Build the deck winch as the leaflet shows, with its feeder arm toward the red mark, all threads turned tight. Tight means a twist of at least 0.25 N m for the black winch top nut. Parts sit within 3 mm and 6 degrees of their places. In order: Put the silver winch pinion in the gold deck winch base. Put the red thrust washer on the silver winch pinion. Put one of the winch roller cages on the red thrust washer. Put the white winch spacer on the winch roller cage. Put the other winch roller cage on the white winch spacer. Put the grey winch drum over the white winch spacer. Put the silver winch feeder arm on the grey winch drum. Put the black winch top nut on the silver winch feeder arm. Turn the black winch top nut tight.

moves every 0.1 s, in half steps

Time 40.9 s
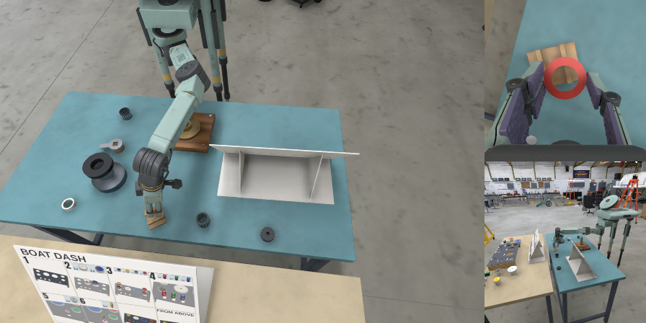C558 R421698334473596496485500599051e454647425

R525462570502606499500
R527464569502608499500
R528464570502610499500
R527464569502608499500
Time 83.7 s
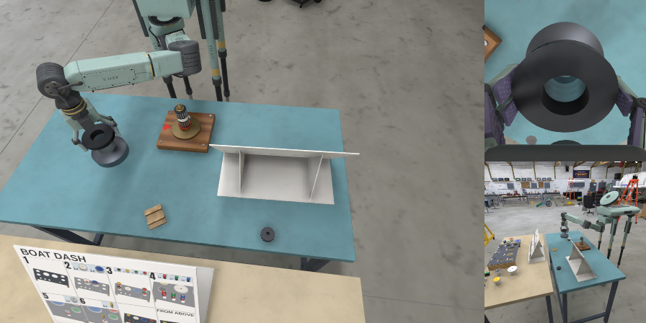C558 R377667381500600499423499436098e452626428

R545408566
R548412567
R555420567
R566428569
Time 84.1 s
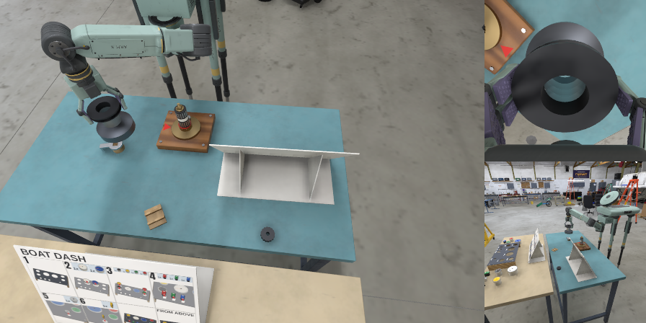C558 R387650395500600499423499436098e462618437

R579442567
R588460561
R600478558e579508567
R602492551e579520567
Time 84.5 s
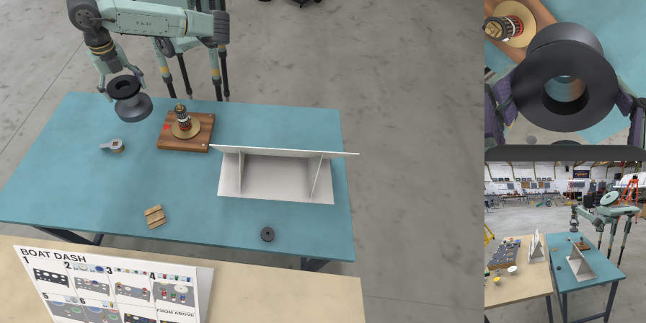C558 R405642408500600499423499436098e477617450

R606506546e579534567
R606516542e575528582
R597520536e562516588
R583518530e551516579
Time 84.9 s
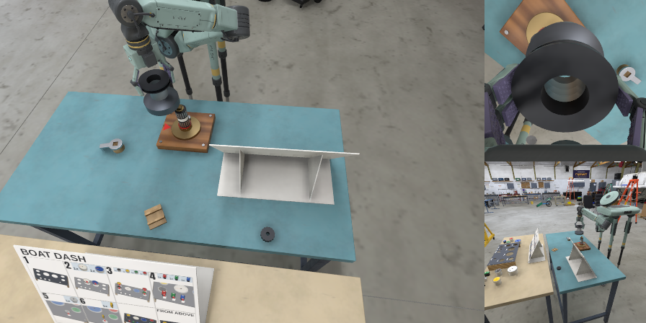C558 R426645417499600499423499436098e492623466

R561512522500500500500e533506562
R541508514e519492553
R522502507e508488533
Re501492512
